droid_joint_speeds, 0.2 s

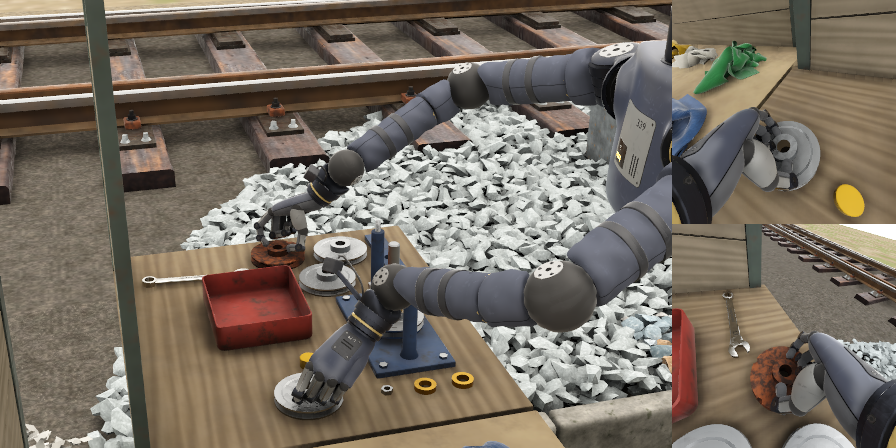R joints 72 44 -99 68 46 -32 97, 711 -315 20, 24 36 -90, 83 -56 0, 26, tips 15 21 107, 17 79 109, 6 45 63, -10 43 56, -22 42 51. L joints 67 30 -93 80 26 -70 134, 672 180 13, 36 -25 -90, -56 -83 0, 23, tips 16 -21 107, 16 -74 108, 6 -44 73, -10 -40 66, -21 -39 60. Torso joints 719. Base. Camera 715 1505 929, -6 -90 -42, -100 7 -1

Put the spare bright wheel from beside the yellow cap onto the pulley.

[0.08, 0.30, 0.07, 0.52, -0.12, -0.24, 0.11, 0.67, -0.003, -0.011, 0.000, -0.003, -0.007, -0.006, 0.000, -0.007, 0.033, 0.000, -0.011, 0.019, -0.002, -0.003, 0.018, 0.00, 0.00, 0.00, 0.01, 0.00, -0.01, 0.00, 0.93, 0.010, -0.106, -0.044, 0.024, 0.102, -0.054, -0.002, 0.000, -0.016, 0.001, 0.004, -0.011, -0.001, 0.000, -0.016, 0.000, 0.000, 0.000, 0.00]
